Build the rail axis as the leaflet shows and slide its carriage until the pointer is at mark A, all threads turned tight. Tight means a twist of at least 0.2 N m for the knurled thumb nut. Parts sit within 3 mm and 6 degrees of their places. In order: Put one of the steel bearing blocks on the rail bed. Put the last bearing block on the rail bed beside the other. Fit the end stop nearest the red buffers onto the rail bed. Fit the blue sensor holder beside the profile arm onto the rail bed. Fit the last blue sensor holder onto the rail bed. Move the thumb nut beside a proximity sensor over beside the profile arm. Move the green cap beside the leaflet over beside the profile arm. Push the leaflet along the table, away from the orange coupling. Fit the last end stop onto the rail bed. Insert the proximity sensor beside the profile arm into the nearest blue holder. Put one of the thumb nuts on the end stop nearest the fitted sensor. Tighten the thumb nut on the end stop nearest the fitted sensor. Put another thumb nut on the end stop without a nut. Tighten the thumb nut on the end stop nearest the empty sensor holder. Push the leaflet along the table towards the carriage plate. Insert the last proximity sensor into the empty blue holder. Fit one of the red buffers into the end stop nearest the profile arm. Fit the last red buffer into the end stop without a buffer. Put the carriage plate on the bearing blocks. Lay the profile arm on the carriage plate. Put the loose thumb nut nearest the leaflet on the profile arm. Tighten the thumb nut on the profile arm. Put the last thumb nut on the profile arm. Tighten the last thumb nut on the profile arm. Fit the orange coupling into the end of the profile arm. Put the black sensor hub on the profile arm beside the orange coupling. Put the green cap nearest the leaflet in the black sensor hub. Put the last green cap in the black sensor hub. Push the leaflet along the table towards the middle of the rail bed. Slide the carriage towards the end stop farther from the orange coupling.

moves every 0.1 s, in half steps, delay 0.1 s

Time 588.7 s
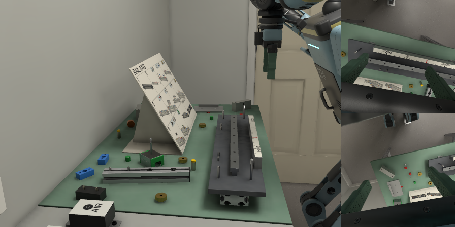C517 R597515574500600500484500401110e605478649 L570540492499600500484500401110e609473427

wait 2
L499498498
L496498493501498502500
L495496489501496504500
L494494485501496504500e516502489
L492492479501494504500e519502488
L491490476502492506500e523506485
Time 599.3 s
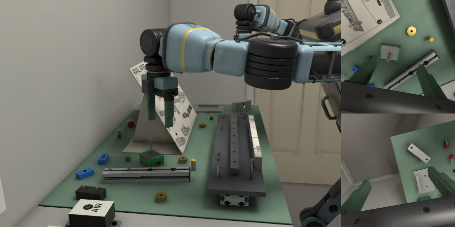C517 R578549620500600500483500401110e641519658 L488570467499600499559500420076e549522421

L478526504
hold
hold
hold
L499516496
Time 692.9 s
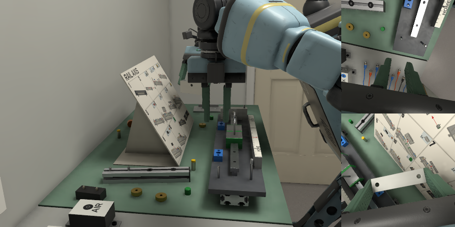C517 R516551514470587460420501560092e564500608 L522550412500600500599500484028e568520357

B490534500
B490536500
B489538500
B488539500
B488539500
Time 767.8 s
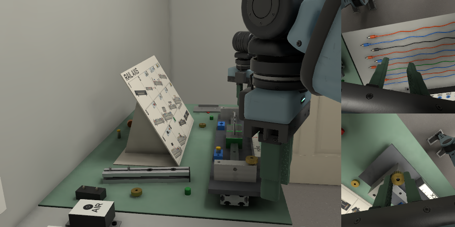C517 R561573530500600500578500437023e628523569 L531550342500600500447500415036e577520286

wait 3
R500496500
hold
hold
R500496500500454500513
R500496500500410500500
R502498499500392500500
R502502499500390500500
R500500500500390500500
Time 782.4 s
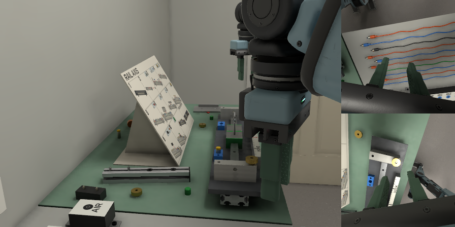C517 R563549530499600500596501529036e625519568 L531550342500600500447500415036e577520286

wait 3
R498502501
hold
R498502501
hold
hold
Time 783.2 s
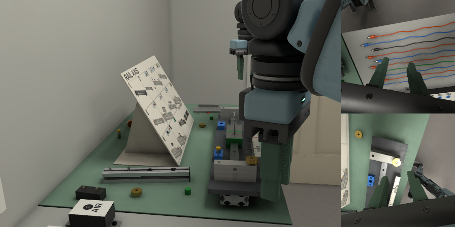C517 R562549530500600500596500529036e625519568 L531550342500600500447500415036e577520286

hold
B501497500
B503491500
B505484500
B506478499
B508473499
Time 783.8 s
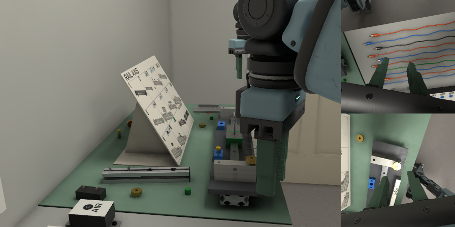C517 R562549534500600500596500529036e624519572 L531550347500600500447500415036e577520289

B509469499
B510467500
B510466500
B510468500
B509471499
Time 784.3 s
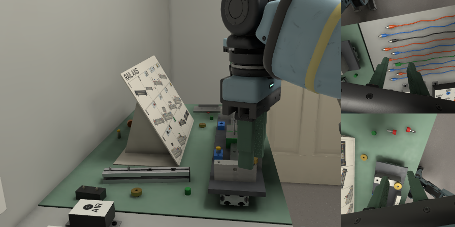C517 R560549553500600500596500529036e623519589 L528550365500600500447500415036e574520307

B507475499
B505480499
B504487500
B502494500
B505495500
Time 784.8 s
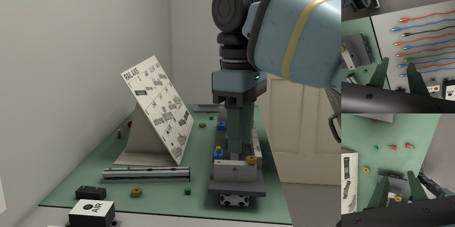C517 R559549565500600499596500529036e622519602 L527549377500600500447500415036e572520320

B512490500
B519483500
B522479500
B518482500
B509491500
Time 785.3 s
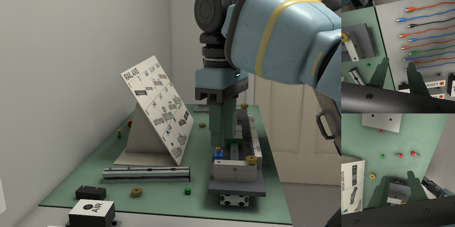C517 R552549573500600499596500529036e616519610 L520550386500600500447500416036e567520327

hold
hold
hold
hold
hold
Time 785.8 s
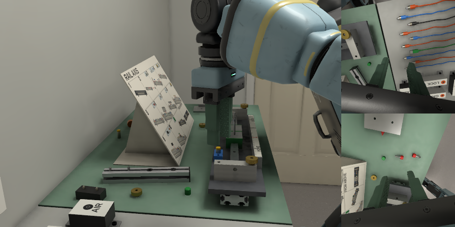C517 R551549574500600500596500529036e614519612 L519550386500600500447500415036e565520330

hold
hold
L489502520496482495464
L473506543495462489500
L458512571495440483500
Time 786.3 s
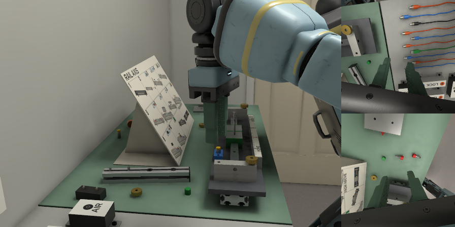C517 R551549574500600500596500529036e614519612 L518550389503600499455500411024e562520331

L449514590495422476500e404484572
L443514604496414474500e407480581
L440512609500410473500e420488582
L439514612507408473500e435498576
L438512614512408476500e449504567
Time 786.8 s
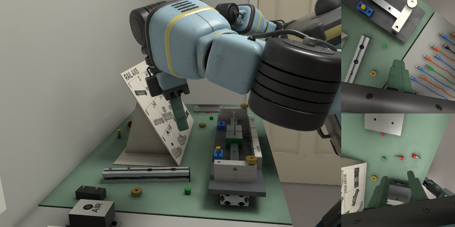C517 R551549574500600500596500529036e614519612 L503554415525597508528500404000e538517350

L436512615517408478500e459514558
L434512615520410482500
L431514612523410485500
L431510606524414489500
L443508583521432494500
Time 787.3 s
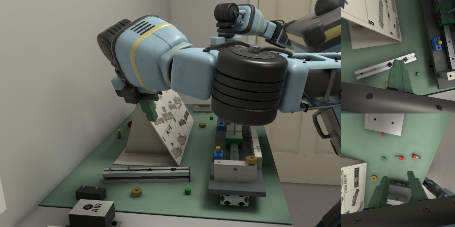C517 R551549574500600500596500529036e614519612 L485557445520587544590501457000e527520366

L461504557516452497500
L479500529508474500500
L492498509504492501500
hold
L499500498
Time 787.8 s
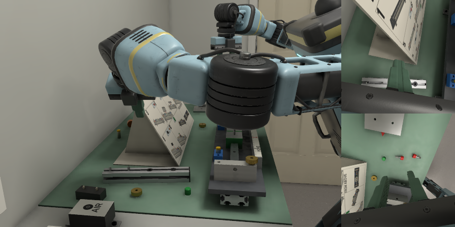C517 R551549574500600500596500529036e614519612 L478558456508582556599501485000e526523369

hold
hold
L501502512
L505502526
L506502527
L504502522
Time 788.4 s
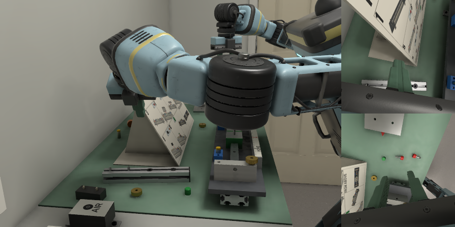C517 R551549574500600500596500529036e614519612 L478558458508582557599501485000e525523371

L502500520
L502500522
L504500528
L506500534
L506500536
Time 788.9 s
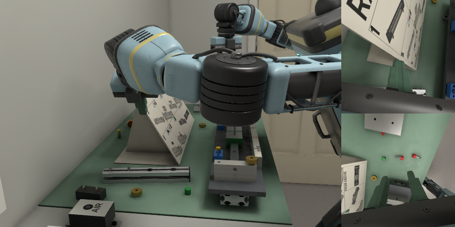C517 R551549574500600500596500529036e614519612 L479559465507582557599501485000e523523375

L506500536
L506500536
L506500536
L506500536
L506500536
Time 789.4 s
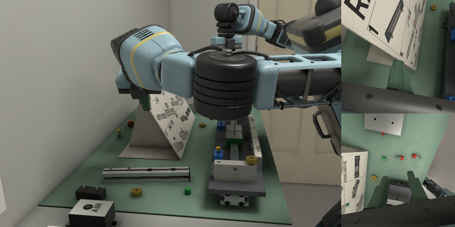C517 R551549574500600500596500529036e614519612 L481559474508582557599501485000e521523381

L507500538
L504500536
L504500536
L506500536
L506500536
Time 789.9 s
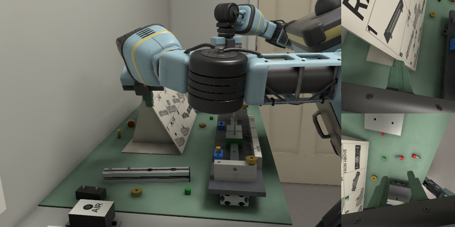C517 R551549574500600500596500529036e614519612 L482558484508582557599501485000e519523389

L506500536
L506500536
L507500538
L506502536
L506502536
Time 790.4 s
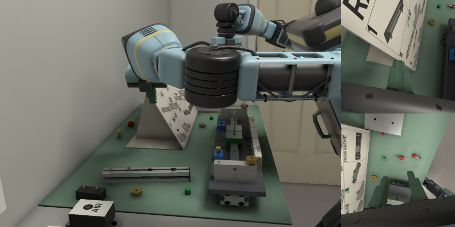C517 R551549574500600500596500529036e614519612 L484558494508582557599501485000e518522397

L507502538
L507502538
L507502538
L507500538
L507500538
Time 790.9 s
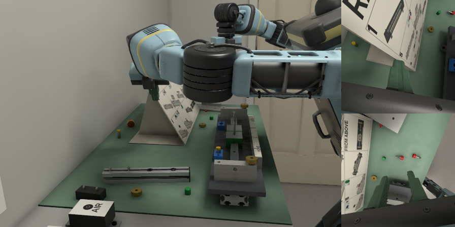C517 R551549574500600500596500529036e614519612 L485559503507582557599502485000e518522405

L507500538e502490535
L507500538
L507500538
L506502536
L504502536
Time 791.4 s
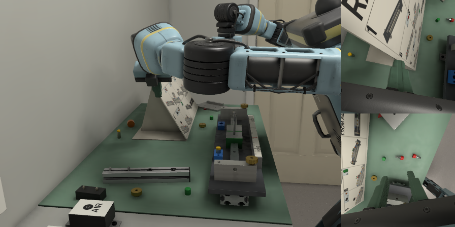C517 R551549574500600500596500529036e614519612 L487559513507582557599502485000e518520414

L504502536
L507502538
L507502538
L506500536
L506500536
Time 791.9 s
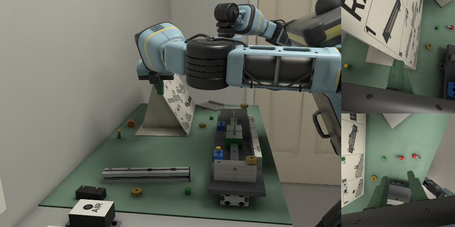C517 R551549574500600500596500529036e614519612 L488559523507582557599502485000e520520424

L506500536
L505500532
L503500524
L501500502
L497500482
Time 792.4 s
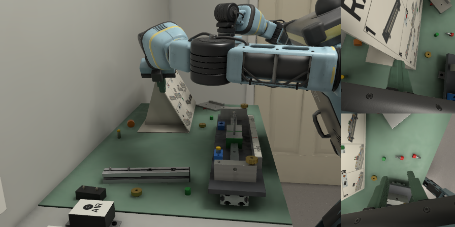C517 R551549574500600500596500529036e614519612 L489559532507582557599502485000e523520433

L496500480
hold
hold
hold
L495496476498500499500
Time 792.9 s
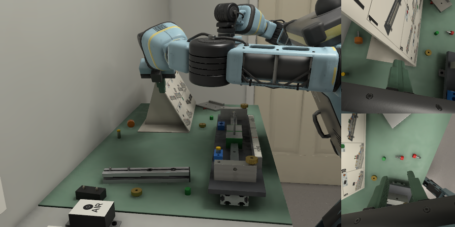C517 R551549574500600500596500529036e614519612 L489559529507582557599502485000e521520430

L489490449496504499528
L477490415490518503500
L466496393483534505500
L455508382474550510500
L449518382465564516500
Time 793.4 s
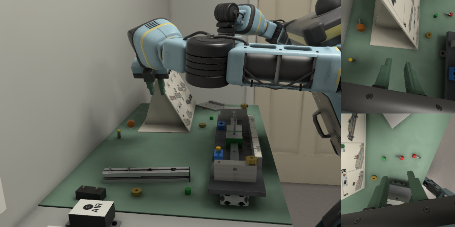C517 R551549574500600500596500529036e614519612 L485557512512586549596502473028e519519421

L442522381463572521500
L438522383464574527500
L434520382470572532500
L432520382473572535500
L430520383476572540500
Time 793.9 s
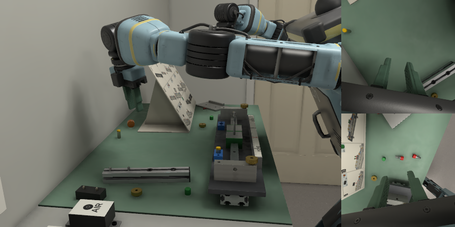C517 R551549574500600500596500529036e614519612 L469562480511599511561502421028e520515423

L429518387483570542500
L429516394490568543500e497494384
L434514403495566541500e505496384
L448510423499552532500
L464504448500534523500
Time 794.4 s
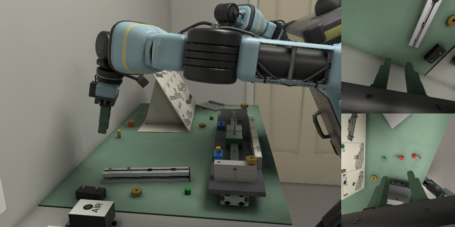C517 R551549574500600499596500529036e614519612 L451567451475597500499500400028e519514396

L483506476501518510500
L494502493501506504500
L501500502
hold
hold
